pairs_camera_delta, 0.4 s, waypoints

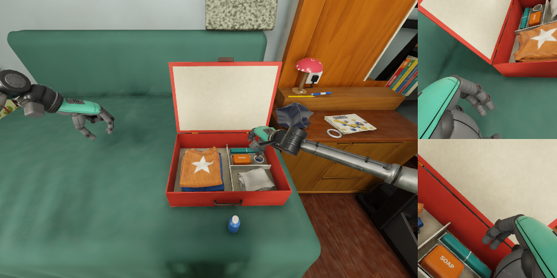R 190 29 670, -5 55 84, -20 -83 53, 55, tips 15 12 125, 24 82 125, 6 82 125, -10 41 66, -21 39 60. L -360 -20 542, 0 73 69, -73 47 -50, 34, tips 15 -23 125, 24 -71 125, 7 -72 126, -10 -40 66, -22 -39 59. Base. Head 0 27. Camera 622, 0 -73 -68

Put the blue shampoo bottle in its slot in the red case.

R: position x=-64 y=+85 z=-124 rotation rx=-9.3 ry=-14.3 rz=-18.8 grip=+3 thumb thumb_x=+0 thumb_y=-2 thumb_z=+0 index index_x=+0 index_y=+1 index_z=+0 middle middle_x=+0 middle_y=+1 middle_z=+0 ring ring_x=+0 ring_y=+0 ring_z=+0 little little_x=+0 little_y=+0 little_z=+0 | L: position x=+0 y=+0 z=+0 grip=+1 thumb thumb_x=+0 thumb_y=+0 thumb_z=+0 index index_x=+0 index_y=+0 index_z=+0 ring ring_x=+0 ring_y=+0 ring_z=-1 little little_x=+0 little_y=+0 little_z=+0 | base forward=+0 left=+0 turn_left=+0.0
